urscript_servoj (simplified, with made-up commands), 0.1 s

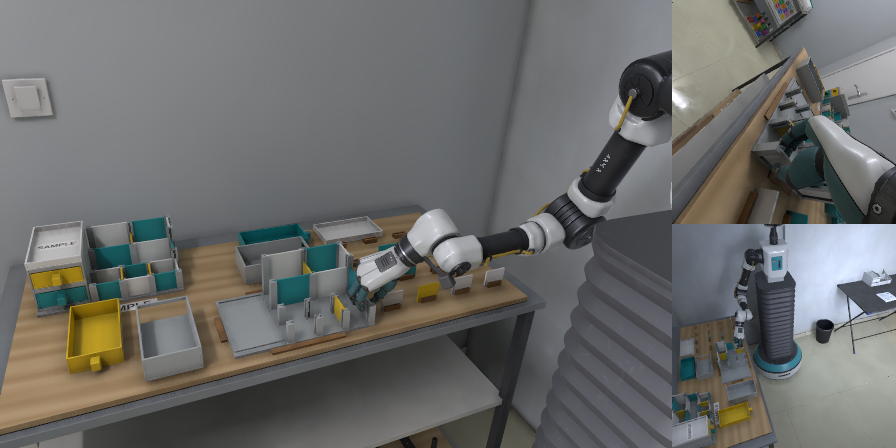R joints -11 22 102 -3 -52 2, 400 -408 58, 5 -38 -92, 100 6 3, 13, tips 16 33 124, 24 62 125, 7 62 126, -10 41 58, -22 41 52. Torso joints 438. Base. Camera 797 409 692, -32 -84 -44, -94 35 3
servoj([-0.1944, 0.3893, 1.7821, -0.0447, -0.9076, 0.0422])
rq_move(220)
set_thumb([0.016, 0.033, 0.124])
set_index([0.024, 0.062, 0.125])
set_middle([0.007, 0.062, 0.126])
set_ring([-0.010, 0.041, 0.058])
set_little([-0.022, 0.041, 0.052])
set_torso([0.438])
set_base([0.000, 0.000, 0.0000])

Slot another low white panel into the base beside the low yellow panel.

servoj([-0.1941, 0.3896, 1.7830, -0.0451, -0.9075, 0.0422])
rq_move(211)
set_thumb([0.015, 0.031, 0.124])
set_middle([0.007, 0.063, 0.126])
set_ring([-0.010, 0.040, 0.061])
set_little([-0.021, 0.039, 0.056])
set_base([0.000, 0.000, 0.0005])
